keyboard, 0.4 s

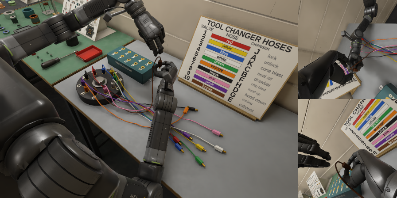R 44 480 659, -54 0 84, 84 0 54, 4, tips 18 33 107, 18 58 107, 7 44 63, -10 43 56, -22 42 51. L 22 403 645, 29 94 18, -53 0 85, 27, tips 15 -26 124, 24 -68 126, 6 -67 125, -10 -40 66, -21 -39 60. Base. Camera 645, 0 73 68, 100 0 0

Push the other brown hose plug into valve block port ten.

R> f1 s1 k5 x4 L> d4 f7 s2 x1
